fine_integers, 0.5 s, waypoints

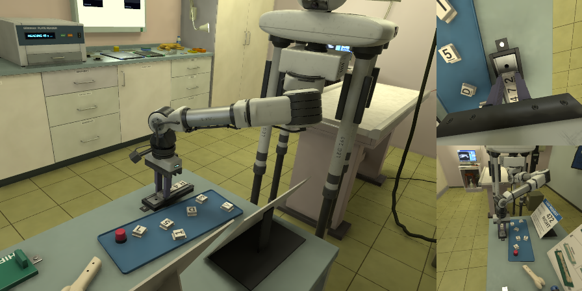R 694 -239 35, 1 0 -100, -16 -99 0, 25. Camera 1306 279 552, -80 -44 -41, -52 85 8
69395,-23871,3479,31299,-2500,84,2479

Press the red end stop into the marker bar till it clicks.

69395,-23868,3829,31301,-2498,63,3979
